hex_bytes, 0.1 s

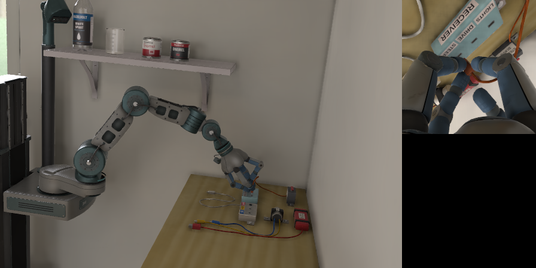R 241 612 1633, 65 76 -3, 75 -65 -10, 20, tips 0 -18 157, 18 0 160, 0 21 124, -12 0 157. Base. Camera 678, 2 25 97, 100 -9 0

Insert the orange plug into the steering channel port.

8177E580F800800800E02800800800800800800800800800800800800800800800
